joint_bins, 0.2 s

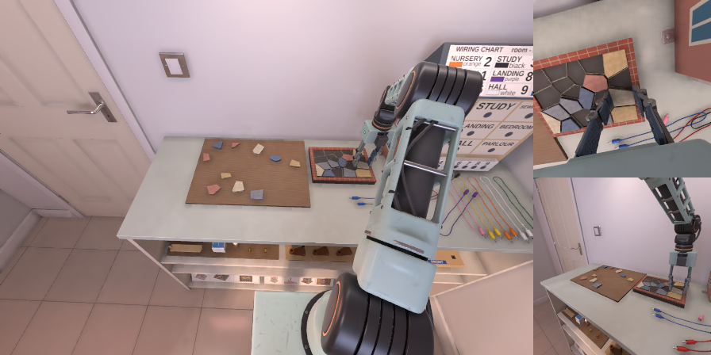R joints 23 60 2 66 -2 54 -24, 617 -233 46, 0 0 -100, 5 -100 0, 46. Torso joints 436. Base. Camera -4 137 706, 62 2 -78, 3 -100 0

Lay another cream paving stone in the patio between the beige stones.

128 129 128 127 128 130 128 74 128 128 128 128
